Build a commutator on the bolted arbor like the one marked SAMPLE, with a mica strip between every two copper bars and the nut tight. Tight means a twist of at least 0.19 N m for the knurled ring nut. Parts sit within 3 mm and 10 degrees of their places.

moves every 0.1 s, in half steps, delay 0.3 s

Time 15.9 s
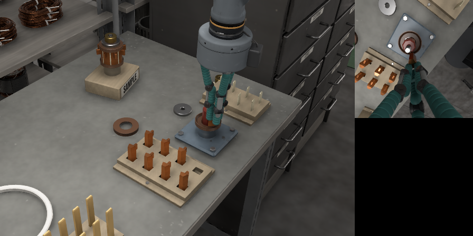C538 R528648439500600499576500565007e571534433

R500506500502500499514
R500502500502500499506
R500500500500500500500
hold
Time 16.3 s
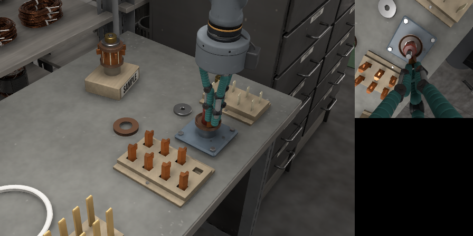C538 R527651441500600499576500565007e570535435

hold
hold
hold
R501496497
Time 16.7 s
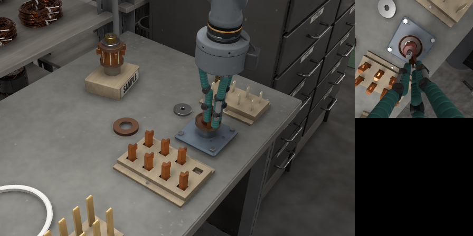C538 R527651441500600500576500565013e569536434

R501482497500502500500
R500468496500506500500
R497466497500522500500
R494472496500544500503e507490484
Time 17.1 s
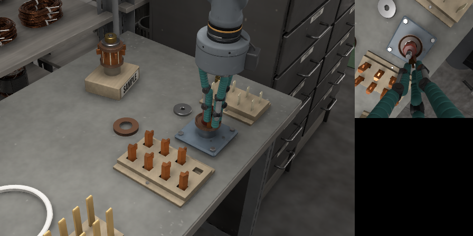C538 R527651441500600500576500565013e570535434

R491484493500568500500
R489496489500586500500
R489500489500596500500
R487500490500600500500
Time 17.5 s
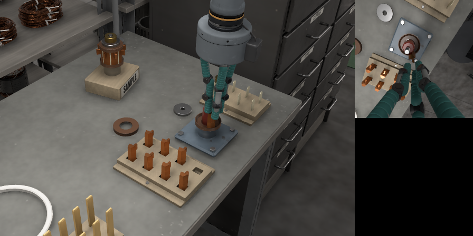C538 R527644440500600500586500550013e573533432

R487500488500602500500
R487500488500602500500
R487500490500602500500
R487500490500600500500
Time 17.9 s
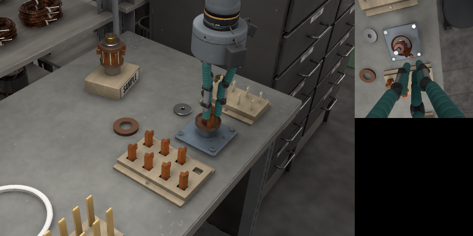C538 R524644438500600500599500483016e571533429

R489500489498602501500
R487500488500602500500
R487500490500602500500
R487500490501602502500
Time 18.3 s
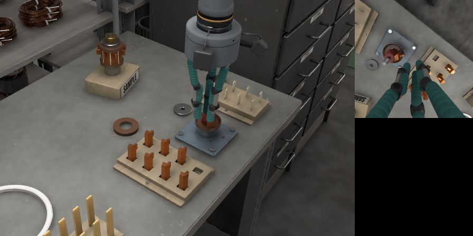C538 R521644436501600500560500420016e568534426

R487500490501602502500
R487500488500602500500
R487504488500600500500
R487510490500600500500
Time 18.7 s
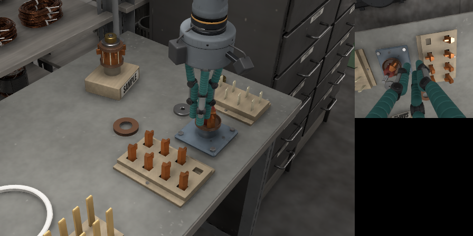C538 R519644433500600500487500401016e566536423

R489524489500600500500
R487538490500600500500
R487544490500590500500
R491542493501572502500
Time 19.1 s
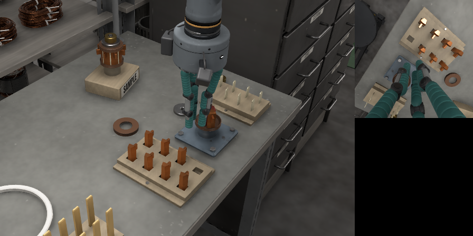C538 R516645431501600499422500437016e564538419

R494528496501546502500
R498514496500524500500
R497504499500510500500
hold
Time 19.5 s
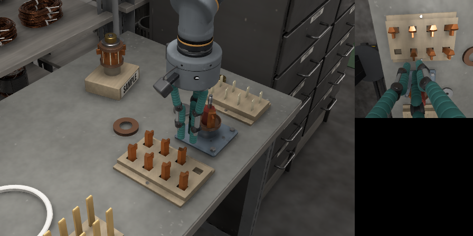C538 R514653429501600499400501498016e559543418

hold
hold
R502504499
R503508501
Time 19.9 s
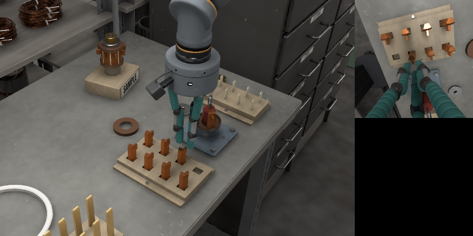C538 R513655429501600499400501510016e558544417

R501518502501500502500
R500524500
R499520498
R500512500500500500484e496512495
R501506502
